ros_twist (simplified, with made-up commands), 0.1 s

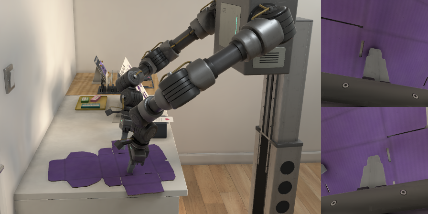R 531 -107 43, 22 24 -95, 3 -97 -24, 0. L 518 56 17, 22 -29 -93, 3 -95 30, 0. Base. Camera 681 1499 745, -18 -93 -31, -98 19 1

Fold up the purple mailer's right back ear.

right_twist: {linear: {x: 0.099, y: -0.187, z: -0.003}, angular: {x: -0.46, y: -0.17, z: -0.02}}
right_gripper: {position: 0.000}
left_twist: {linear: {x: 0.000, y: 0.000, z: 0.000}, angular: {x: 0.00, y: 0.00, z: 0.00}}
left_gripper: {position: 0.000}
cmd_vel: {linear: {x: 0.000, y: 0.000}, angular: {z: 0.00}}
